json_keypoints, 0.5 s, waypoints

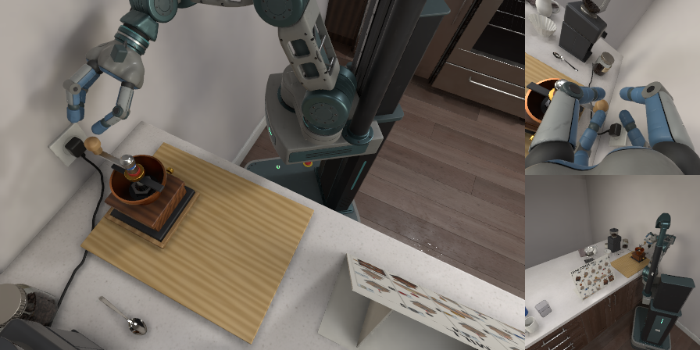R 564 226 1182, 60 65 -47, 70 -71 -9, 41, tips 0 -30 157, 30 0 157, 0 30 157, -31 0 157. Base. Camera 298 696 1699, -8 -49 -87, -99 15 1
{"arm": {"points": [492.4, 147.7, 1238.1, 542.6, 247.6, 1185.0, 585.4, 204.5, 1179.4], "thumb": [0.0, -29.8, 157.2], "index": [30.1, 0.0, 157.2], "middle": [0.0, 30.2, 157.4], "ring": [-30.5, 0.0, 157.4]}, "base": [0.0, 0.0, 0.000]}

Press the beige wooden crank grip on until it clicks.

{"arm": {"points": [505.5, 194.7, 1277.3, 553.1, 255.9, 1180.7, 599.6, 222.3, 1201.6], "thumb": [0.0, -30.6, 157.2], "index": [30.2, 0.0, 157.1], "middle": [0.0, 30.5, 157.4], "ring": [-30.5, 0.0, 157.6]}, "base": [-0.1, 0.0, 0.000]}
